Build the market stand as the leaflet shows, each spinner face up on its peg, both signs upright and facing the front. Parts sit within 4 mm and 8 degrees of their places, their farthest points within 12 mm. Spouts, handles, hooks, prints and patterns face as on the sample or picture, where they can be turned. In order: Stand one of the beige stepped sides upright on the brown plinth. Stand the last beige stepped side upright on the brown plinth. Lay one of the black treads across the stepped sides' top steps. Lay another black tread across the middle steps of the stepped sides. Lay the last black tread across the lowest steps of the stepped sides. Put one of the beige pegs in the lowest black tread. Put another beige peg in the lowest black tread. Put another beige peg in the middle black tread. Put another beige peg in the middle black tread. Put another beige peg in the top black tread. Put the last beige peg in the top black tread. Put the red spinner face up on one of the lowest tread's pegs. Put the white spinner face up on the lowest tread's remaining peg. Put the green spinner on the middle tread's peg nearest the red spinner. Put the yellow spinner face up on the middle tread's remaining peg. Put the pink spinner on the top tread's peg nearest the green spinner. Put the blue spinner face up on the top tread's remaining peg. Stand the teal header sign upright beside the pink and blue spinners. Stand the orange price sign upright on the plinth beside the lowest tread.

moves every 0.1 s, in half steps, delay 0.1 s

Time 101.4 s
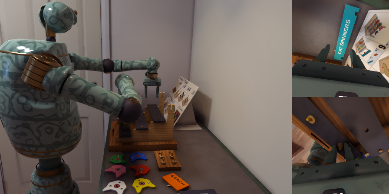C514 R476602512500600500592500460023e487559441 L512589611501600500599499516063e439539608

R509448487500508500500
R520436476500516500500
R543442452500530500500e518450451
R566458428500544500500e510462423
R579478412500554500500e502474406
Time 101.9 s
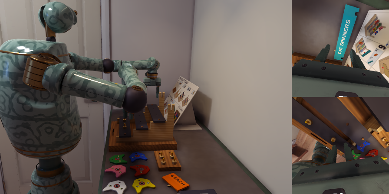C514 R483589504500600500584500445023e492548435 L512589611501600500599499516063e439539608

R584492405500560500500e493482403
R586498403500562500500e485488408
R587500402500560500500e481488417
R586504403500560500500e479492428
R582512408497558499500e479498440
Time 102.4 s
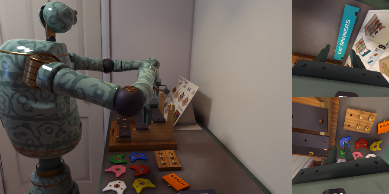C514 R506587479500600501543501410023e489543411 L512589611501600500599499516063e439539608

R566530428499546498500
R546552450499532498500
R525568472499518498500
R510574486500508500500
R504560495500502500500
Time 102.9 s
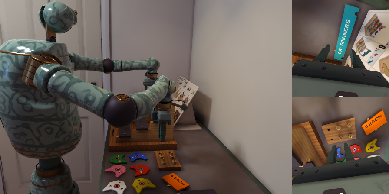C514 R519600464500600500511500401023e484547401 L512589611501600500599499516063e439539608

R500540500
R498520501
hold
hold
hold
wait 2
